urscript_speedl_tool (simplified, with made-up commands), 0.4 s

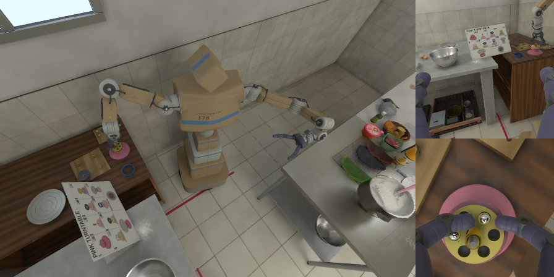R -557 1158 641, -32 93 16, 43 0 90, 21, tips 0 -19 130, 0 18 131. L 475 867 497, -94 7 -34, -34 5 94, 126, tips 0 75 146, 0 -74 147. Base. Camera 1235, 6 85 52, 100 -7 0

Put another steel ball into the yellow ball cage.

right: speedl(in_tool([0.146, 0.047, -0.016, 0.14, 0.03, -0.32]), a=5)
right: rq_move(213)
right: set_thumb([0.000, 0.000, 0.000])
right: set_index([0.000, 0.000, 0.000])
left: speedl(in_tool([0.000, 0.000, -0.002, 0.00, 0.00, 0.00]), a=5)
left: rq_move(0)
left: set_thumb([0.000, 0.000, 0.000])
left: set_index([0.000, 0.000, 0.000])
set_base([0.000, 0.000, 0.000])
